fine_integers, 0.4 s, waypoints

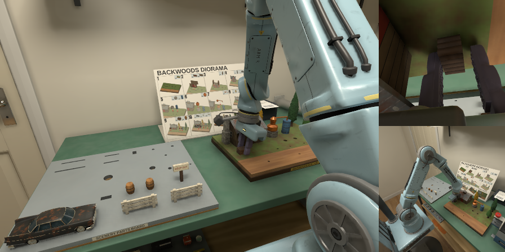R 474 -79 45, 0 15 -99, -100 -3 0, 27. Base. Camera -37 245 370, 88 -26 -39, -29 -96 -3
47368,-7922,4498,-21766,21159,1594,2713,0,0,0

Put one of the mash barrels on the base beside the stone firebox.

47523,-7675,9660,-21762,21138,1601,2713,0,0,0
